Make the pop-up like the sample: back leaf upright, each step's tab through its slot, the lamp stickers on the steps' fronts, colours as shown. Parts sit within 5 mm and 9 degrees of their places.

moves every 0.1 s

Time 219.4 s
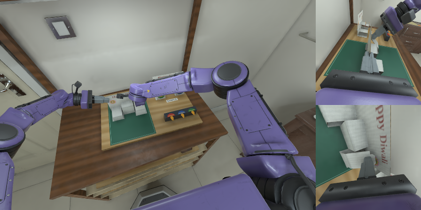C551 R469643375484582555476443579000e552563323 L430635368590534527529500404000e396577280 E485551

R499519501
R501521498e499516502
R501523498e500514501
R501521500e499513501
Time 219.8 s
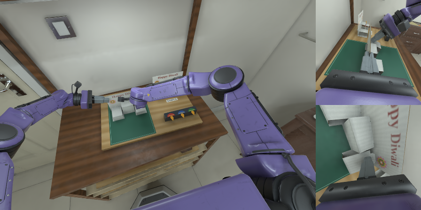C551 R469649375483582555476443578000e551567324 L429635368590534528530500405000e396577280 E485551

R500516501
R500511501
R500509501
R499507502
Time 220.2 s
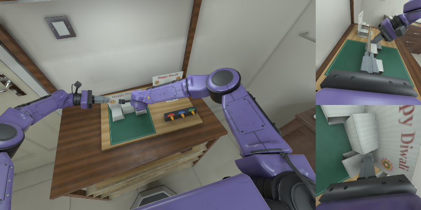C551 R469652375483582555476443578000e550569324 L430635368590534528530500404000e396577280 E485551

R499504504
R499502504
R499500505
R499498504
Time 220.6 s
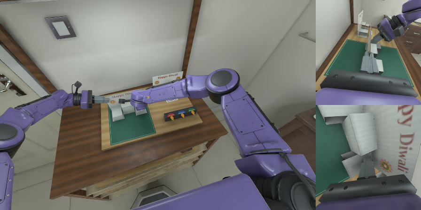C551 R469652376483582555476443578000e550570324 L430635368590534528529500404000e396577280 E485551

R499495502
R502492495
R504490485
R509492470
